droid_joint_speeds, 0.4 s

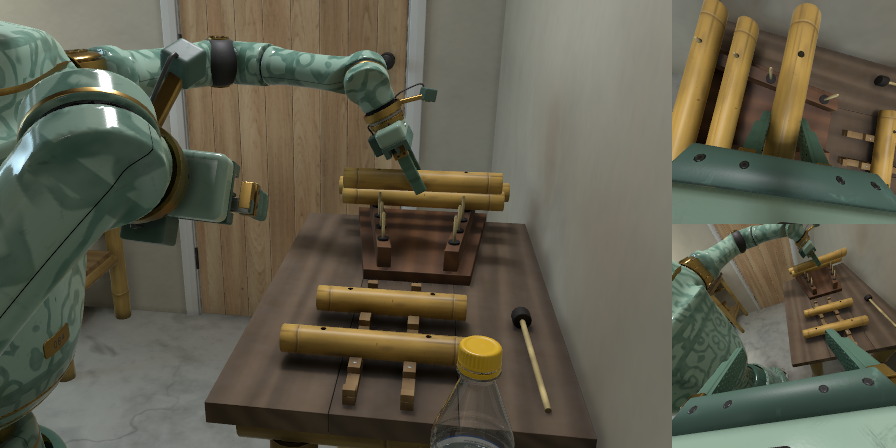R joints 55 49 -14 118 -91 102 -60, 418 -162 1101, -7 90 -44, 100 3 -9, 110. L joints 106 70 -98 89 -118 71 2, 608 457 939, 48 -1 -88, 0 -100 0, 37. Torso joints 251. Base. Camera 622 -696 1287, -13 93 -35, 99 14 0

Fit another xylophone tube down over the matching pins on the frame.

[0.00, 0.00, 0.00, 0.00, 0.00, 0.00, 0.00, 0.00, -0.04, 0.03, 0.02, -0.16, 0.11, -0.05, -0.21, 0.75, 0.000, 0.000, 0.000, 0.000]
